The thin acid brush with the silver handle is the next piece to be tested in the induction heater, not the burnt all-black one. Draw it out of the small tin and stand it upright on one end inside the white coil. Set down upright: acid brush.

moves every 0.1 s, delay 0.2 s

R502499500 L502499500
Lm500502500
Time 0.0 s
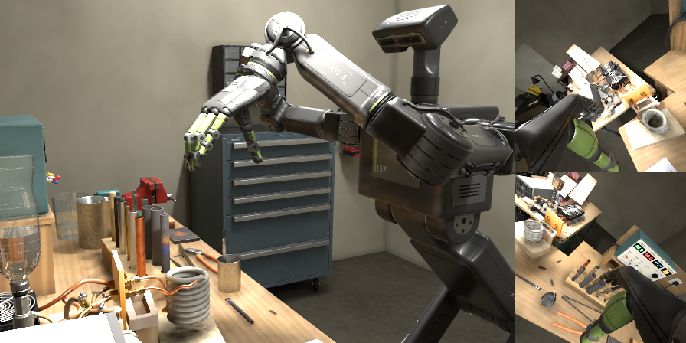C510 R480532583500600500412500453096t515488623i521606624m504606625r487607622l472604602e516526657 L488531457501600500589499546096t515512623i521394624m504394625r487393622l472396602e568523442

Li498500500m500519499r500511501l500502501
R501498499 L501499499i496500500m500544485r500542494l502524507
Li495500500m501555462r502563467l506554496
Lm502540457r503550448l507561468
Li498500500m502517469l505538455
Lm501504488l501511465
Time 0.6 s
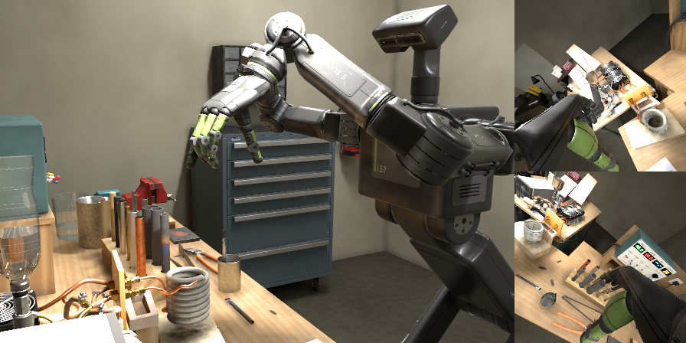C510 R480532583500600500412500453096t515488623i521606624m504606625r487607622l472604602e516526657 L487531457501600500589499546080t515512623i517394624m504439609r488438613l474424609e568523442

Lm500501494l500500486
Lt500499500i500501500m500500495r500500495l500499494
R501499502 L501501504500501500500t500488501i500511501
R500499507 L501504511500502500500t500486501i500513501
R498499514 L500509524500504500500t500485501i500515501
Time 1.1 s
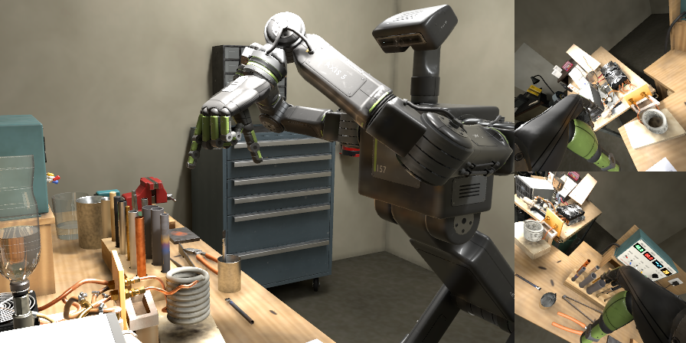C510 R480532583500600500412500453096t515488623i521606624m504606625r487607622l472604602e516526657 L487531457501600500589499546071t515512623i515395624m506456576r490460569l478462562e568523442

R497499520 L499513536500507501500t500487500i500514500
R497499521 L498517545500509501500t500487500i500513500
R498499516 L497519549500509500500t500487500i500512500
R499499508 L497520551500509500500t500489500i500512500
L497520551500510500500t500491500i500505500
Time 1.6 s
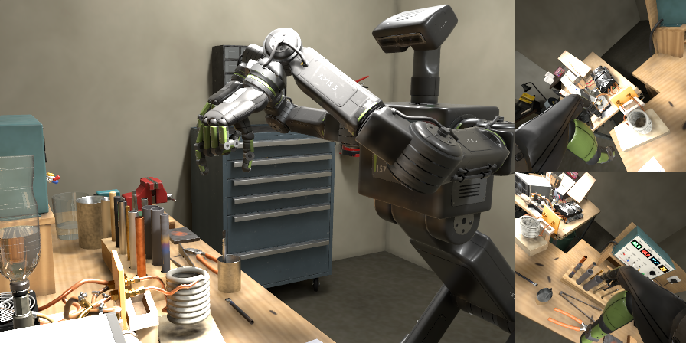C510 R478532591500600500412500453096t515488623i521606624m504606625r487607622l472604602e522527662 L487536471500600500593500537038t515490624i516418625m506456574r490460566l478461560e564527445

L497520551501510500500t500493500i500505500e485509518
R502498499 L498519550501509500500t500498500e487500516
L498520551500510500500t500501500i500501500e486498519
L498519551500510501500t500492498i500509498m500500499r500499499l500499499e485503522
L497520551501510501500t500498500i500501500m500500501e484506525
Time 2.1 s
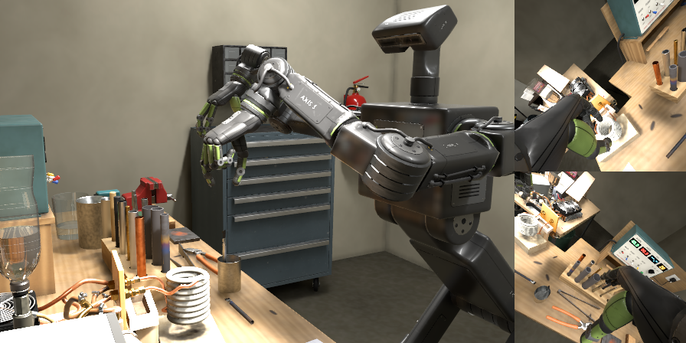C510 R478532593500600500412500453096t515488623i521606624m504606625r487607622l472604602e523527663 L484548499501600500598499520019t515477625i516429625m506456574r490460566l478461560e556532454

L497520550501509500500t501490498i501509498m500500499r500500498l501500499
L497520551500509500500t500502501i499497501m500500501r500500501l501500500
L498519552500510501500r500500501e486502530
L498520551500510501500i499495501l500500501e488489527
L498520550500510501500e490479527
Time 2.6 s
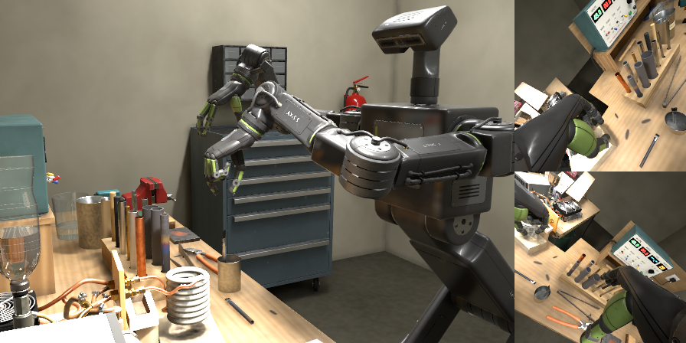C510 R478532593500600500412500453096t515488623i521606624m504606625r487607622l472604602e523527663 L482559527501600500600499503010t516471623i516436624m506456573r490460565l479461559e548535467

L498524549501510500500t500501500e490480530
Re501500501 L498525547501509500500e492490533
L498531541501508500500e492508532
L498535533500506501500e495517527
L499531522500504501500e497522521
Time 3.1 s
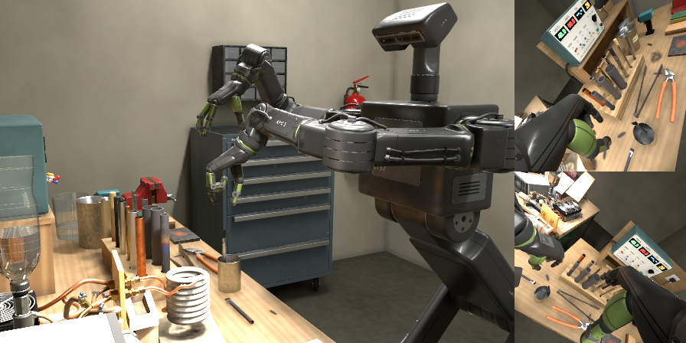C510 R478532593500600500412500453096t515488623i521606624m504606625r487607622l472604602e523526663 L480572554501600500599499484017t515475624i515431625m506456574r490460566l479461560e543528483

L501524510e500522510
L501513502e500513505
L501506499e501505500
hold
hold
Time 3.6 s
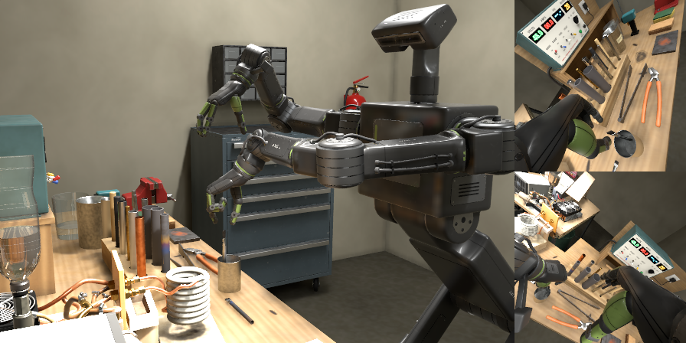C510 R478532593500600500412500453096t515488623i521606624m504606625r487607622l472604602e523526663 L479586564500600500598500478017t515475624i515431625m506456574r490460566l479461560e541537491

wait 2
L502498499
R502498499
L502497499
R502498499 L502498499
hold
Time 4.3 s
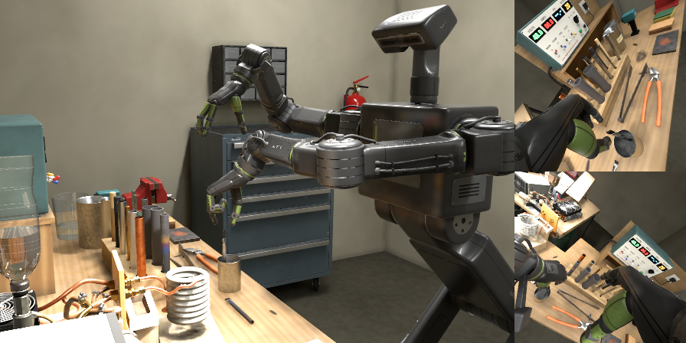C510 R478532593500600500412500453096t515488623i521606624m504606625r487607622l472604602e523527663 L479586564500600500598500478017t515475624i515431625m506456574r490460566l479461560e541537491

hold
L502504500t500499500i500501500
L502510500t500496500i500504500
L501517500t500495499i500504499m500500499r500500499l500500499
L501520499t500496500i500504500m499500500r499500500l500501500
L502518500t500496500i500504500m500500501l500501500
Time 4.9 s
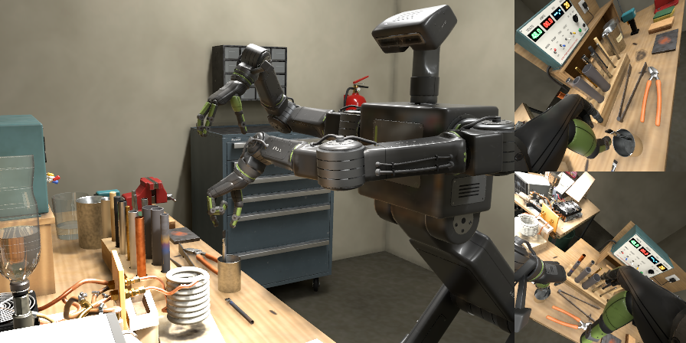C510 R478532593500600500412500453096t515488623i521606624m504606625r487607622l472604602e523526663 L480589564500600500598500478015t515474624i515432625m506456574r490460566l479461560e541538491

L501513499m500500501l500500501
L501506500m500500499l500499500
Lt500496499i500504499m500500497r501500498l501499498
Lt500498500i500502500m500500499r501500500l501500499
Lt500497499i500503499m500500499r500500498l501500498
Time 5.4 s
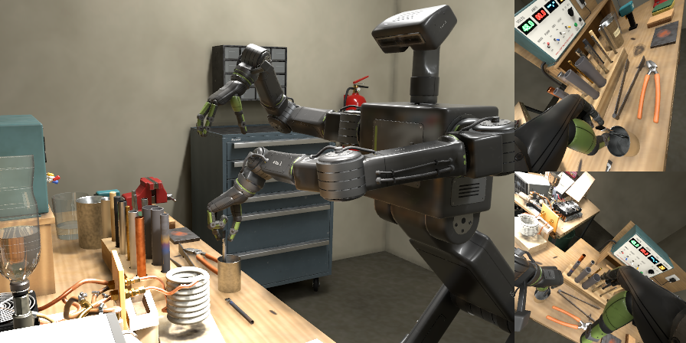C510 R478532593500600500412500453096t515488623i521606624m504606625r487607622l472604602e523526663 L480597564500600500598500478007t515469624i515437625m506457574r489460566l478461560e542543491

Lt500497501i500503501m500500502r500500501l500500501
Ll500500501
Lt499497501i500503501
Lt500495500i501506500
Lt500494500i501506500
